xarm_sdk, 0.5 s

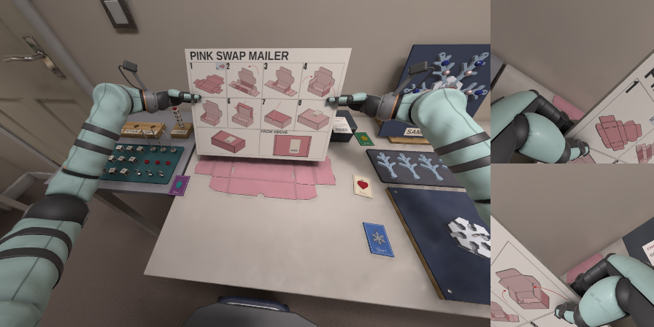R 669 -174 206, 0 100 0, 88 0 -48, 0, tips 13 33 104, 19 42 105, 4 44 105. L 669 198 205, 0 -100 0, -87 0 49, 0, tips 13 -32 105, 19 -42 105, 3 -44 105. Base. Camera 228 9 449, 63 8 -77, 10 -99 -3
right.set_servo_cartesian([668.7, -174.3, 205.8, -90.0, -61.1, 0.0])
right.set_gripper_position(0)
right.move_thumb(13.4, 32.8, 104.4)
right.move_index(18.9, 42.3, 105.5)
right.move_middle(3.9, 43.7, 105.2)
left.set_servo_cartesian([669.4, 198.1, 204.7, 90.0, -60.8, 0.0])
left.set_gripper_position(0)
left.move_thumb(12.7, -32.5, 104.6)
left.move_index(18.5, -41.8, 105.4)
left.move_middle(2.6, -43.6, 104.8)
base.move(0.0, 0.0, 0.0)

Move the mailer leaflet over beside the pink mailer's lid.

right.set_servo_cartesian([726.8, -175.6, 192.7, -89.9, -61.0, 0.0])
right.move_thumb(18.7, 54.9, 94.4)
right.move_index(15.9, 26.4, 97.5)
right.move_middle(4.1, 36.0, 101.2)
left.set_servo_cartesian([727.7, 198.1, 191.5, 90.1, -61.1, -0.1])
left.move_thumb(19.3, -56.5, 93.5)
left.move_index(16.0, -27.1, 98.4)
left.move_middle(3.4, -37.8, 101.8)
base.move(0.2, -0.1, 0.0)
